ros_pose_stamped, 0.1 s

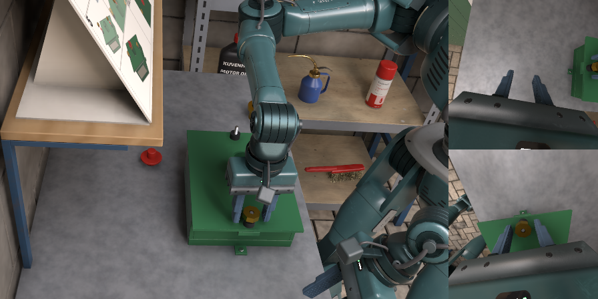R 496 -84 117, 1 1 -100, 92 -40 0, 45. L 540 131 153, 45 -29 -85, -53 -85 0, 40. Base. Camera 974 374 819, -49 -58 -65, -83 55 14
right_pose: {position: {x: 0.4962, y: -0.0835, z: 0.1168}, orientation: {x: -0.836, y: -0.548, z: -0.005, w: 0.001}}
right_gripper: {position: 0.0452}
left_pose: {position: {x: 0.5402, y: 0.1308, z: 0.1534}, orientation: {x: 0.923, y: -0.266, z: 0.267, w: 0.079}}
left_gripper: {position: 0.0401}
base: {forward: 0.0000, left: 0.0000, turn_left: 0.000}

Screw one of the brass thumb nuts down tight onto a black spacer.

right_pose: {position: {x: 0.4963, y: -0.0835, z: 0.1178}, orientation: {x: -0.713, y: -0.701, z: -0.005, w: 0.002}}
